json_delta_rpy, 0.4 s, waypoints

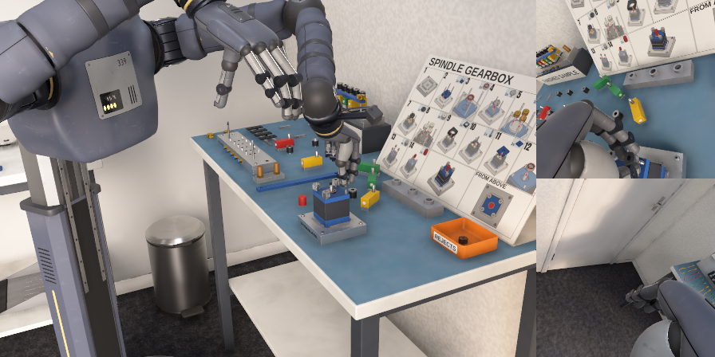R 559 -183 384, 0 0 -100, 100 0 0, 96, tips 15 -12 123, 21 106 124, 4 106 125, -13 107 122, -28 104 102. L 533 199 124, -1 0 -100, 1 -100 0, 7, tips 15 -34 124, 24 -55 125, 6 -56 125, -10 -43 56, -22 -42 51. Base. Camera 939 -806 575, -47 80 -38, 87 49 -5

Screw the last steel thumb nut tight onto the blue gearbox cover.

{"right": {"position": {"x": 0.0, "y": -0.4, "z": -0.1}}, "left": {"position": {"x": -0.1, "y": -0.5, "z": 0.1}, "rotation": {"roll": -0.1, "pitch": 0.1, "yaw": -0.2}, "grip": 0.00, "thumb": {"thumb_x": 0.2, "thumb_y": -7.4, "thumb_z": -2.3}, "index": {"index_x": -1.0, "index_y": 4.2, "index_z": -1.1}, "middle": {"middle_x": 0.0, "middle_y": 3.5, "middle_z": -1.9}, "ring": {"ring_x": -0.2, "ring_y": 0.5, "ring_z": 0.2}, "little": {"little_x": 0.5, "little_y": 0.3, "little_z": 0.2}}, "base": {"forward": 0.0, "left": -0.2, "turn_left": 0.0}}
